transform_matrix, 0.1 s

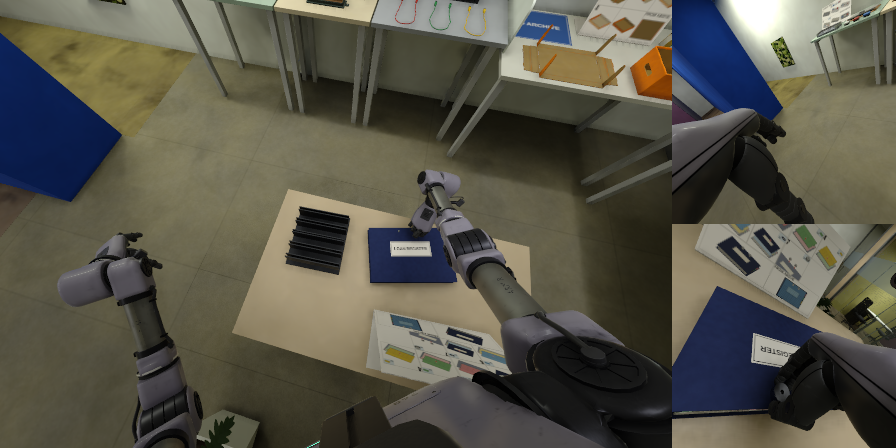R 374 -450 829, -1 0 -100, -64 77 0, 21, tips 15 25 124, 22 60 127, 5 61 126, -11 40 66, -27 37 59. L 575 432 1047, 14 -6 -99, -92 -39 -11, 96, tips 15 12 123, 26 -105 124, 5 -106 125, -16 -106 122, -40 -102 103. Base. Camera 212 -21 1702, 34 -14 -93, -37 -93 0
right matrix: -0.769 -0.639 -0.006 0.374 -0.639 0.769 -0.001 -0.450 0.005 0.003 -1.000 0.829; gripper: 0.021; thumb: 0.015 0.025 0.124; index: 0.022 0.060 0.127; middle: 0.005 0.061 0.126; ring: -0.011 0.040 0.066; little: -0.027 0.037 0.059
left matrix: 0.377 -0.916 0.139 0.575 -0.920 -0.388 -0.060 0.432 0.109 -0.106 -0.988 1.047; gripper: 0.096; thumb: 0.015 0.012 0.123; index: 0.026 -0.105 0.124; middle: 0.005 -0.106 0.125; ring: -0.016 -0.106 0.122; little: -0.040 -0.102 0.103
base: 0.000 0.000 0.000

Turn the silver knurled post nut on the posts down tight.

right matrix: -0.974 -0.226 0.004 0.375 -0.226 0.974 0.000 -0.449 -0.004 -0.001 -1.000 0.827; gripper: 0.003; thumb: 0.016 0.036 0.122; index: 0.021 0.052 0.124; middle: 0.005 0.053 0.123; ring: -0.011 0.040 0.064; little: -0.027 0.037 0.058
left matrix: 0.377 -0.916 0.139 0.576 -0.920 -0.388 -0.060 0.432 0.109 -0.106 -0.988 1.047
